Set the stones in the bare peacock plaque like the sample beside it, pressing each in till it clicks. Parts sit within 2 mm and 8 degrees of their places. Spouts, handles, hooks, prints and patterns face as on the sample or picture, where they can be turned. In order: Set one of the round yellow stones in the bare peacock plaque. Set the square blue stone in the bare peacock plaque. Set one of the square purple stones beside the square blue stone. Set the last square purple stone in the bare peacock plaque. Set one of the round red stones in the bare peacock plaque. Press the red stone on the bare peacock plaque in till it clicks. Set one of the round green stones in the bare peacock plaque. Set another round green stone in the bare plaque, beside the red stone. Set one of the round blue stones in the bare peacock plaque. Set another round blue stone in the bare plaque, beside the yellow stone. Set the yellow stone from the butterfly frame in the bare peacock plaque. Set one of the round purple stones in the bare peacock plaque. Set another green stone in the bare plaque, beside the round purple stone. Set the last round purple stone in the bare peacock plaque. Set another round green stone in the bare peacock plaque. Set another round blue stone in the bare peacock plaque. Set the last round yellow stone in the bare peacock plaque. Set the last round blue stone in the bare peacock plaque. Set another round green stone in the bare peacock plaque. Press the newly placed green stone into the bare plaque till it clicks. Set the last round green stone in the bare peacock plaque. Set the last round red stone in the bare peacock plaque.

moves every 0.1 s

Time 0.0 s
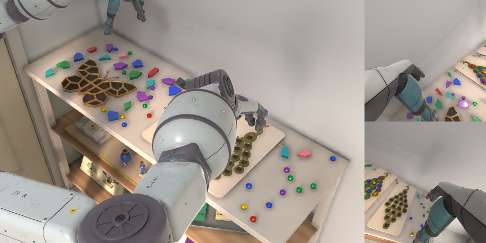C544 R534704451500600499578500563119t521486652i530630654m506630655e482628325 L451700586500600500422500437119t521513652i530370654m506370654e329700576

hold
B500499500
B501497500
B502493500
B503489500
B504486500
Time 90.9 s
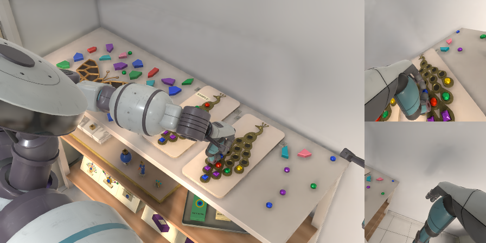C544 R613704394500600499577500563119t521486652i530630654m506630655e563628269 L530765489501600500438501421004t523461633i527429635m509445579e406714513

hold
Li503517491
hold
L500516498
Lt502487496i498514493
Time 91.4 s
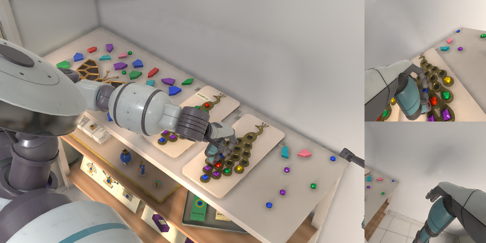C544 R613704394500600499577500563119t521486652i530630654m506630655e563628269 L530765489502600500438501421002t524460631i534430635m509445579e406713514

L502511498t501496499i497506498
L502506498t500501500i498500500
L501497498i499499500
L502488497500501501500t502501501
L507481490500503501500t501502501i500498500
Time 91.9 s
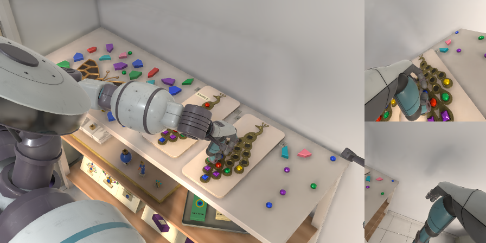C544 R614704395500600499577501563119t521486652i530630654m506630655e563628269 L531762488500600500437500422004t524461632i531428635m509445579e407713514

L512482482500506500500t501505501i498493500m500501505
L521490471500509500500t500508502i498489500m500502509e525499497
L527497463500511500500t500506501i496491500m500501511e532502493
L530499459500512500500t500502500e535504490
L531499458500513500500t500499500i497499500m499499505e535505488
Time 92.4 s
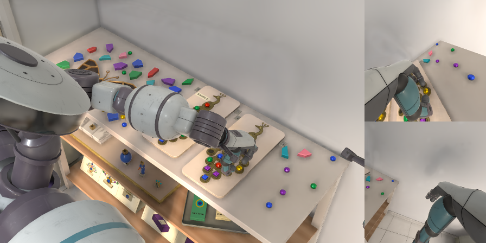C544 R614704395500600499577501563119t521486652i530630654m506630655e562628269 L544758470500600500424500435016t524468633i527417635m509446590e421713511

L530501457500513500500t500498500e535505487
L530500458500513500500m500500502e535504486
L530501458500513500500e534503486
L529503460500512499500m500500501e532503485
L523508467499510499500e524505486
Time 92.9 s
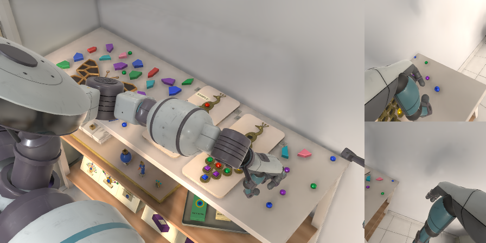C544 R614704395500600499577501563119t521486652i530630654m506630655e563628269 L559759447500600501411500455014t524467633i526418635m509446593e440715503

L516512477499507499500e515506489
L509513488
L503510496500501499500
L500505500
hold
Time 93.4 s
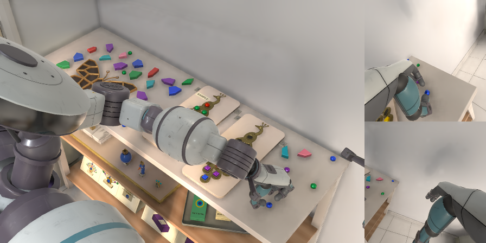C544 R614704395500600499577500563119t521486652i530630654m506630655e562628269 L563764443500600500409500459014t524466633i526418635m508446593e444717499

hold
hold
L501503500500501501500t500497500i500503500
L502506501t500495500i500505500
L502508501499501500500
L501508501i500505500
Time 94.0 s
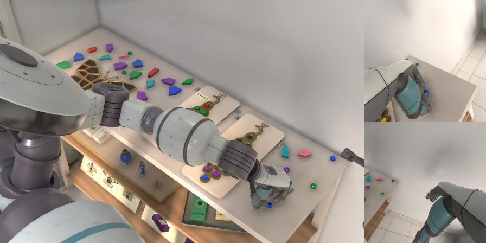C544 R614704395500600499577500563119t521486652i530630654m506630655e562628269 L563766443500600499408499460008t524462633i526422635m508446593e444718499

L500507500i500505500
L500505500t500499500i501505500
L500503500t500498500i501505500
Lt500497500i501505500
L500501500t500496500i500505500
Lt500499499i500501499
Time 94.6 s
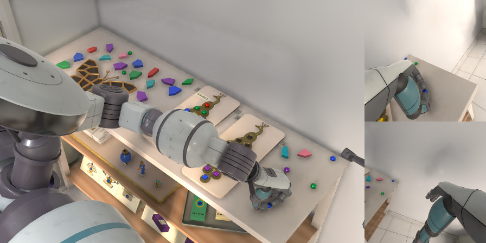C544 R614704395500600499577500563119t521486652i530630654m506630655e562628269 L563768443500600499408500460003t524460634i527429636m508446593e443719499

Lt501497498i501503498m500500498
Lt501495497i501504497m500501496
L500500500i501505497
L500497500t501493498i501506497m500500496
L500493500m500500496
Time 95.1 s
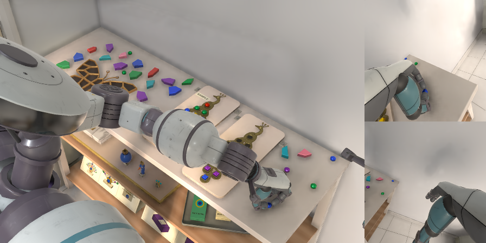C544 R614704395500600499577500563119t521486652i530630654m506630655e563628269 L563767443500600499408500460003t524460633i527428635m508446588e443719499

L500486501m500500496
L498481503501499500500m500500496e502490505
L493479509500497500500e497488508
L488482517500495500500m500500496e490491511
L481488528500492500500e480494513
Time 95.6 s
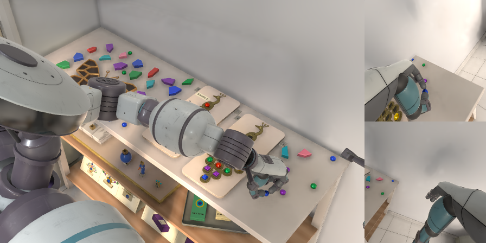C544 R614705394500600499577501563119t521486652i530630654m506630655e563628269 L560758448500600500411500455002t524460634i528428635m508446582e442715502

L476494536500490500500m501500497e473496514
L472498541500488500500m500499498e468496515
L470501542500487501500e467497514
L470500543500487501500m500498498e466496513
L471502542500487501500e466496511
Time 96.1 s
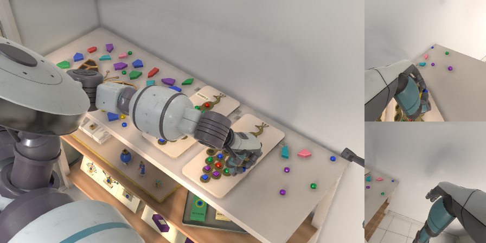C544 R614704395500600499577500563119t521486652i530630654m506630655e562628269 L544757471500600499423500436003t524460634i528428635m509444579e424713510

L474504538500489501500e470497509
L478506532501491500500e475498507
L484507522501493500500e482499504
L491504514500496500500
L497502506500498501500
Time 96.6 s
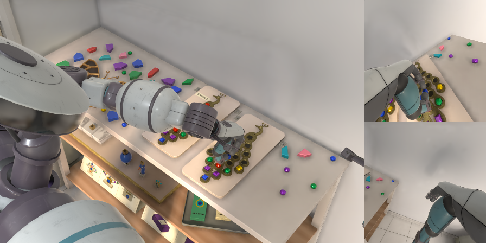C544 R614704395500600499577500563119t521486652i530630654m506630655e562628269 L535760484500600499432500426003t524460634i528428635m509444578e412712513

hold
hold
hold
L502501498t501492496i501507496m500500501
L504502496t502487494i502512494m500501502
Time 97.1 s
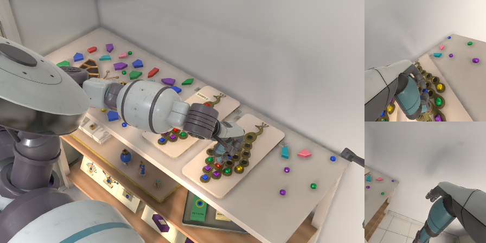C544 R614704395500600499577500563119t521486652i530630654m506630655e563628269 L536760484500600500433499426003t524460634i527428635m509444579e413712513

L504504496t502483491i503516491
L504505497t502482491m500501500
L502506498i501517491m500500499
L500506499t502482491m500499499
L499506500
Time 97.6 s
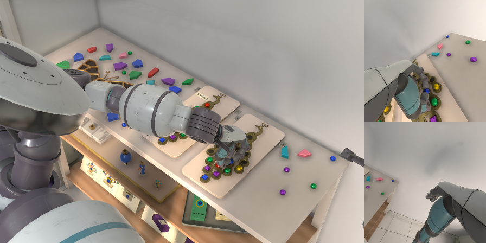C544 R614704395500600499577500563119t521486652i530630654m506630655e563628269 L537763483499600500433499426001t523459633i535430637m509444579e414714512

L500506500
L500508500
L500511500t505482491i496516489
L501513499500500500500
L500514500
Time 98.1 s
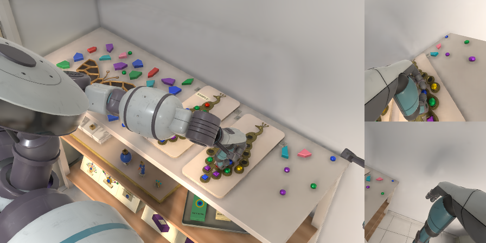C544 R614704394500600499578500563119t521486652i530630654m506630655e562628269 L538765482501600500432500427003t518460633i527429636m509444579e414715511

L497515502t508482492i503517490
L497516502
hold
hold
hold
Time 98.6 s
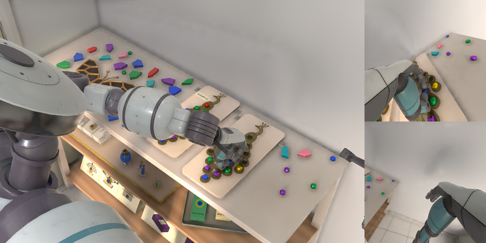C544 R613704394500600499577500563119t521486652i530630654m506630655e563628269 L537765483501600500432501426003t522460632i531429635m509444579e413715511

hold
L499512500t503486495i499514493
L500508500t501495499i499504498e501499501
L499499500t500501500i501500500e502496502
L497490501i501500500e500494503
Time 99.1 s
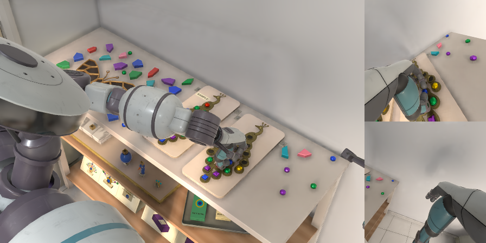C544 R614705395500600499577501563119t521486652i530630654m506630655e563628269 L537764483500600500433499426003t522460632i531429635m509444579e414714512

L492482505500499500500t500502500i501499500e494491505
L483480509t500502500i500498500m500500501e485489508
L471487516500498500500t501506501i498491500m500501506e472489509
L462495522500496500500t502507501i498490500m500502509e461488509
L458499526500496500500t502505501i498492500m500502509e455487508
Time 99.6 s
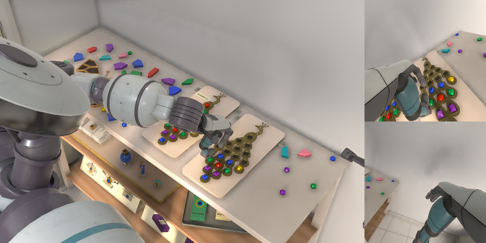C544 R614704395500600499577500563119t521486652i530630654m506630655e562628269 L523757491500600500436500423014t523467633i529420635m509446586e402709516

L457501526500496501500t501501500i497496500m500500507e453486506
L457500525500496501500t500499500m500500505e453484505
L457499525500496500500e452482503
L456502525499496500500i499500500e452482501
L457500526500496500500e453478500
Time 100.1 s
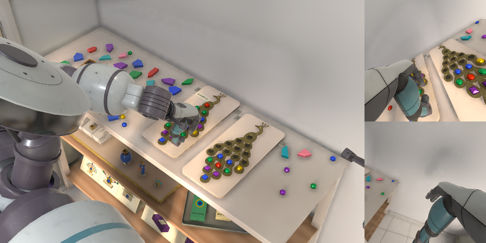C544 R614704395500600499577500563119t521486652i530630654m506630655e562628269 L500758505500600500442500419014t524466633i526418635m509446592e376700519

L457500525500496501500
L457500526500496501500m500500501
L457501526500496500500
L456501525500497500500
L456500525499496500500
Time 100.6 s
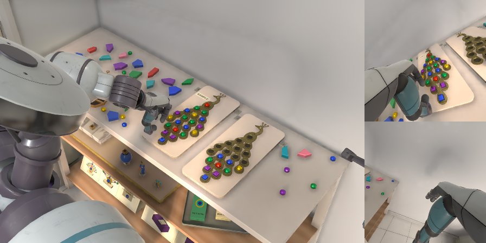C544 R614704395500600499577500563119t521486652i530630654m506630655e562628269 L476758519500600500447500415014t524466633i526418635m509446593e351686516

L457500526499496500500
L457500526500496500500
L457500526500496500500
L457500525500496501500
L456500525500496501500
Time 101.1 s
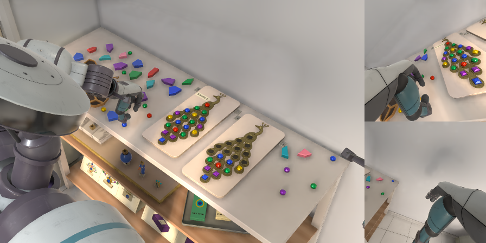C544 R614704395500600499577500563119t521486652i530630654m506630655e562628269 L453758533500600500454500411014t524466633i526418635m509446593e332669509

L456500526500496500500
L457501526500496500500
L458502525500496500500
L459503524500496500500
L467508519e487484489
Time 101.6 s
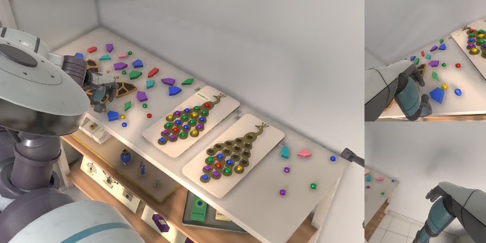C544 R614704395500600499577500563119t521486652i530630654m506630655e562628269 L430759547500600500460500408014t524466633i526418635m509446593e320652502

L477513513500498500500
L488512508
L496510502
L501505500
hold
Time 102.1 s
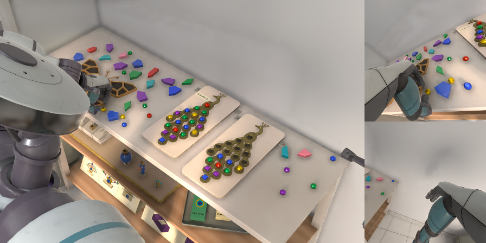C544 R614705395500600499577500563119t521486652i530630654m506630655e562628269 L426763550500600500461500408014t524466633i526418635m509446593e318651500

hold
hold
L501500501
L502501502
L503504502
L503508502500501500500
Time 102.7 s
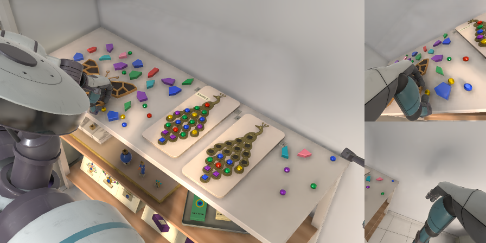C544 R614704395500600499577500563119t521486652i530630654m506630655e563628269 L427764550500600500461500408014t524466633i526418635m509446593e319652501

L502511501
L501512500
L500509500
L500505500
hold
